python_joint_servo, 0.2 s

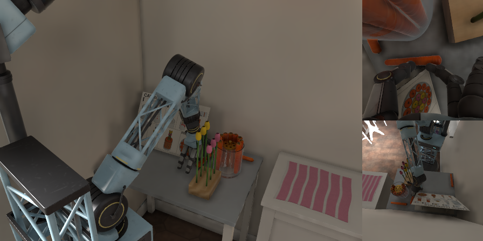R joints 4 44 27 103 -53 38 -118, 754 141 784, 21 -15 -97, -98 5 -22, 24, tips 0 -30 176, 30 124 157, 0 17 173, -30 125 157. Torso joints 415. Base. Camera -316 -678 1806, 64 57 -51, 68 -74 2
arm.servo_j([0.071, 0.776, 0.469, 1.805, -0.932, 0.662, -2.058])
arm.gripper.move(0.024)
arm.move_thumb(0.000, -0.030, 0.176)
arm.move_index(0.030, 0.124, 0.157)
arm.move_middle(0.000, 0.017, 0.173)
arm.move_ring(-0.030, 0.125, 0.157)
torso.move(0.415)
base.move(0.000, 0.000, 0.000)

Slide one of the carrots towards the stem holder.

arm.servo_j([0.051, 0.773, 0.443, 1.825, -0.939, 0.641, -1.989])
arm.gripper.move(0.044)
arm.move_thumb(0.000, -0.029, 0.176)
arm.move_index(0.030, 0.124, 0.158)
arm.move_middle(0.000, 0.038, 0.182)
torso.move(0.414)
